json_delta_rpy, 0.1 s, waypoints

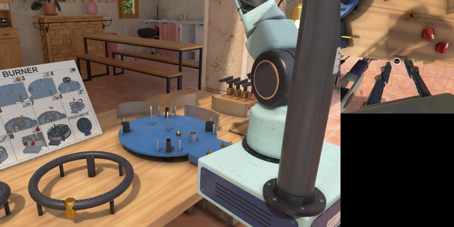R 290 -381 65, -3 -2 -100, 51 -86 0, 44. Base. Camera -263 520 462, 73 -59 -34, -62 -78 0

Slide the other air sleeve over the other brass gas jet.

{"arm": {"position": {"x": 0.0, "y": 0.1, "z": -21.3}}, "base": {"forward": -0.1, "left": 0.4, "turn_left": 0.0}}
